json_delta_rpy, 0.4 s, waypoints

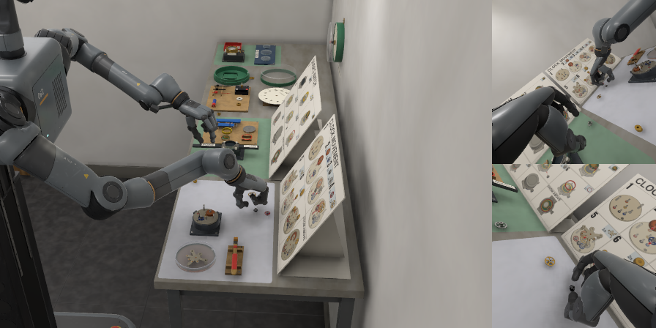R 646 76 23, 0 0 -100, 91 42 0, 10, tips 18 28 107, 26 65 108, 6 44 75, -13 40 67. L 489 310 114, 34 -16 -93, -84 39 -37, 22, tips 16 -20 124, 26 -72 125, 6 -44 75, -13 -41 66. Base. Camera 684 -1330 1092, -3 84 -55, 100 5 1

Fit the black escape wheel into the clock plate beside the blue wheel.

{"right": {"position": {"x": 13.8, "y": -3.2, "z": -14.9}, "rotation": {"roll": 0.0, "pitch": 0.0, "yaw": -0.5}, "grip": 0.11, "thumb": {"thumb_x": -0.1, "thumb_y": -0.1, "thumb_z": -0.7}, "index": {"index_x": -0.1, "index_y": 0.2, "index_z": 0.1}, "middle": {"middle_x": 0.0, "middle_y": 0.7, "middle_z": -0.5}, "ring": {"ring_x": 0.1, "ring_y": 0.3, "ring_z": 0.1}}, "left": {"position": {"x": 0.1, "y": 0.1, "z": -0.1}, "thumb": {"thumb_x": 0.1, "thumb_y": 0.5, "thumb_z": 0.0}, "index": {"index_x": -0.3, "index_y": 0.5, "index_z": -0.3}, "middle": {"middle_x": 0.0, "middle_y": -0.1, "middle_z": -0.4}, "ring": {"ring_x": -0.2, "ring_y": 0.1, "ring_z": -0.6}}}
